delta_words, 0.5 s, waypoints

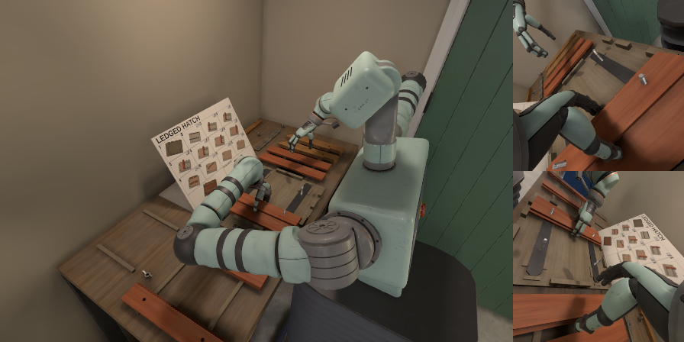R 191 592 945, 0 100 0, -95 0 -31, 70, tips 12 -2 104, 18 80 105, 3 81 105. L 25 676 704, -10 98 -16, -52 -19 -84, 67, tips 13 1 104, 18 -78 106, 3 -78 105. Base. Camera 713, 1 60 80, 100 -1 0

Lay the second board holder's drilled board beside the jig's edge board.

R right 0t500500500i500500500m500499500 L near 1 tipnear 1 tipleft 1 close 11t500493500i500503500m500505500 B500500500
